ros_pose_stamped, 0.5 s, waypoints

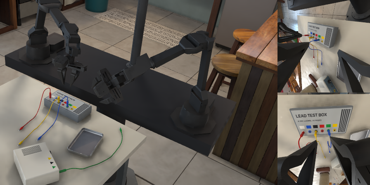R 346 -49 147, 22 4 -97, -18 98 0, 30. L 342 106 157, 0 -67 -74, 13 74 -66, 66. Camera 1411 761 1010, -77 -33 -55, -47 87 13
right_pose: {position: {x: 0.3463, y: -0.0488, z: 0.1472}, orientation: {x: -0.090, y: 0.989, z: 0.010, w: 0.114}}
right_gripper: {position: 0.0300}
left_pose: {position: {x: 0.3420, y: 0.1063, z: 0.1567}, orientation: {x: 0.061, y: 0.932, z: -0.357, w: 0.021}}
left_gripper: {position: 0.0660}

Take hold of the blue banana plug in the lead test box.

right_pose: {position: {x: 0.3688, y: -0.0253, z: 0.0946}, orientation: {x: -0.119, y: 0.978, z: 0.023, w: 0.167}}
left_pose: {position: {x: 0.3503, y: 0.0834, z: 0.1026}, orientation: {x: 0.049, y: 0.873, z: -0.483, w: 0.038}}
